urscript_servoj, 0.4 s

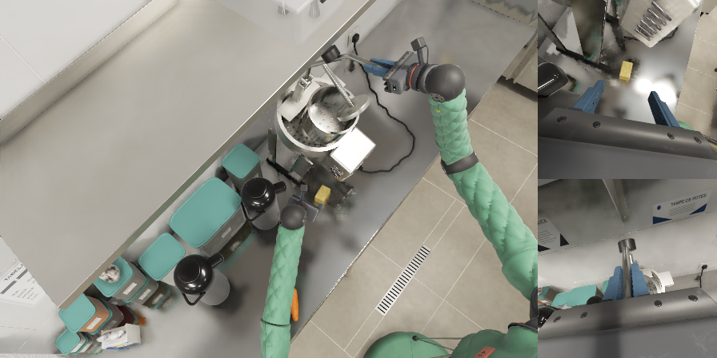R joints 64 37 -7 112 -144 97 19, 812 -431 780, 94 0 -34, 0 -100 0, 16. L joints 57 16 -58 92 -114 70 -19, 824 -173 260, 16 -62 -77, -98 -19 -5, 77. Torso joints 861. Camera 484 242 1612, 35 -26 -90, -75 -66 -10
servoj([1.1132, 0.6529, -0.1189, 1.9598, -2.5110, 1.6955, 0.3289]) # right
rq_move(218) # right
servoj([0.9942, 0.2809, -1.0173, 1.6089, -1.9821, 1.2301, -0.3325]) # left
rq_move(77) # left
set_torso([0.861])

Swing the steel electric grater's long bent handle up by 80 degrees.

servoj([1.3156, 0.6507, -0.2788, 1.7134, -2.4725, 1.6664, 0.3123]) # right
rq_move(255) # right
servoj([0.9838, 0.1723, -1.0945, 1.4067, -2.0048, 1.2092, -0.4042]) # left
